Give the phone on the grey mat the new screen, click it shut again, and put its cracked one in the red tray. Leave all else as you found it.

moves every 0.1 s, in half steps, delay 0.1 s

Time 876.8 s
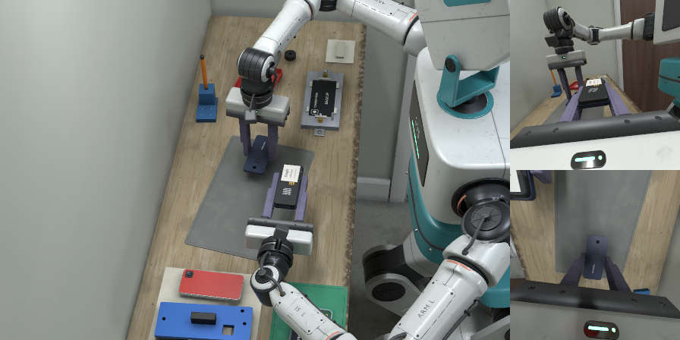C548 R492844573500600500405500530047e531780636 L509827538518500598598500482047e542808415

R501402496
R503408487500498498500
R510420473
R519444448500496500500e488462464
R526468426500494500500
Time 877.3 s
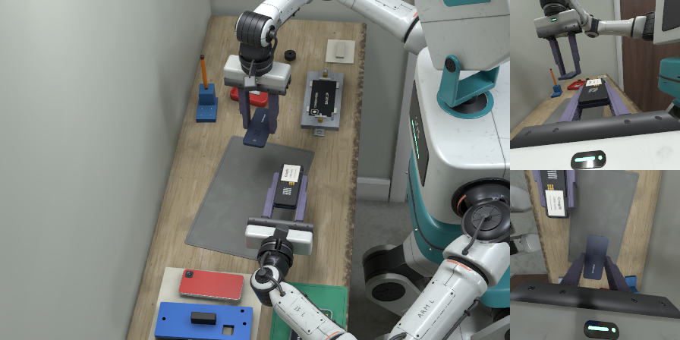C548 R494820568500600500404500529047e531770632 L509827538518500598598500482047e542808415

R529486413500492500500
R532498407500492500500
R533504404500492500500
R533504404500492500500
R529504413498492500500
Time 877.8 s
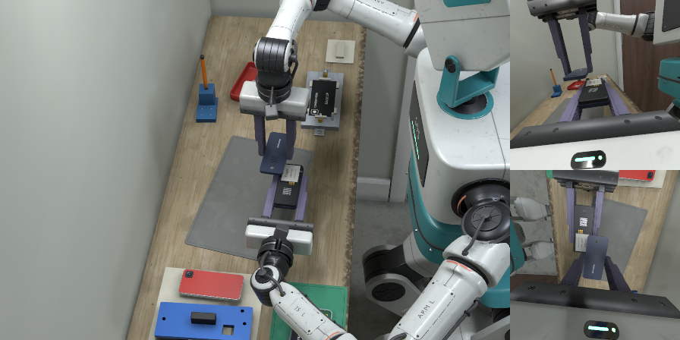C548 R502817544500600501402500522047e524764616 L509827538518500598598500482047e542808415

R526504426498494500500
R517512451
R509520475
R503516493
R500506498500498498500
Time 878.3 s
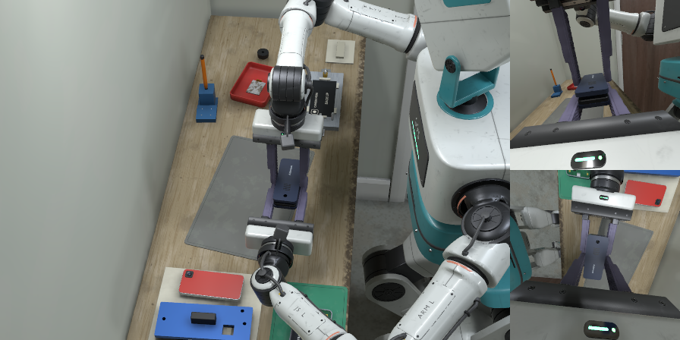C548 R507820530500600501402500519047e521763602 L509827538518500598598500482047e542808415

hold
R500500500
hold
hold
R500504500498500502500
R500506502
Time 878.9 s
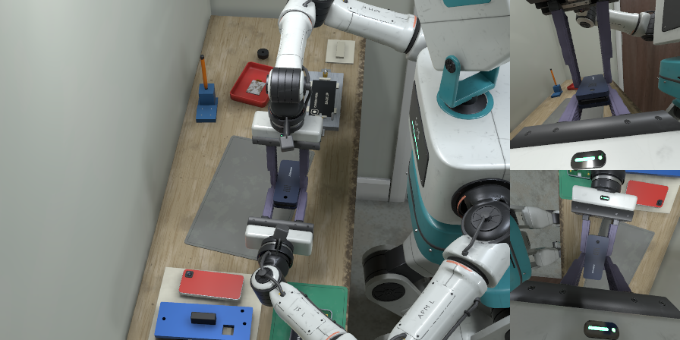C548 R507821530501600501402501518047e520764602 L509827538518500598598500482047e542808415

R500508502
R500508500
R500510500
R500512500
R500516500
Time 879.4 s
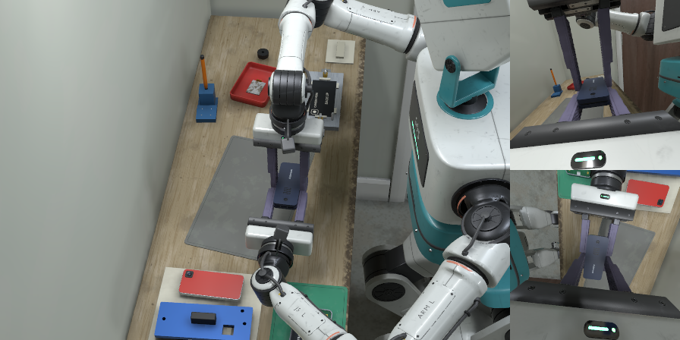C548 R507823530500600500402500518047e520765603 L509827538518500598598500482047e542808414

R500524500
R500530502
R500532502498500500500
R502530502
hold
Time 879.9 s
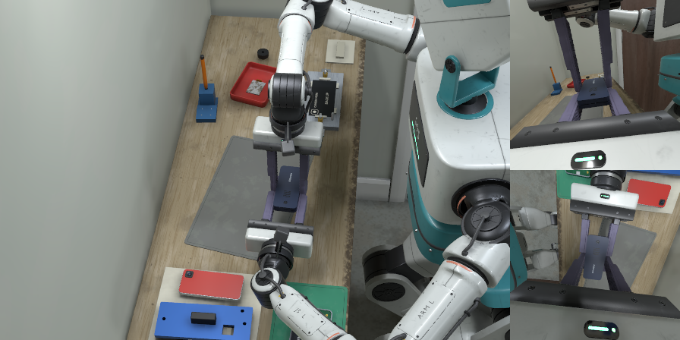C548 R507825530500600499402500518047e520766604 L509829538518502598598500482047e542809415

hold
R500514502502500502500
R500500502
R500494500502500500500
R500490500
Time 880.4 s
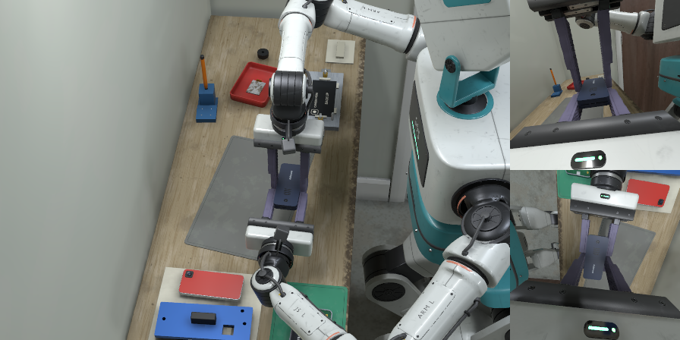C548 R507823530500600500402500518047e520765604 L509827538518500598598501482047e542808415

R500494500
hold
hold
hold
R500502498
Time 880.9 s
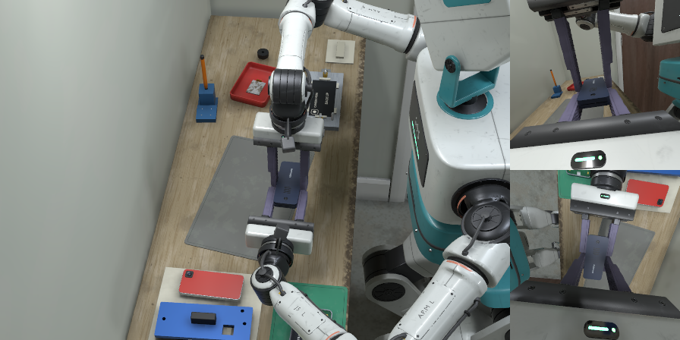C548 R507822530500600500402500518047e520765603 L509826538518500598598501482047e542808414

R500504500 L500504500500500498520
hold
R500502500
hold
L499502496
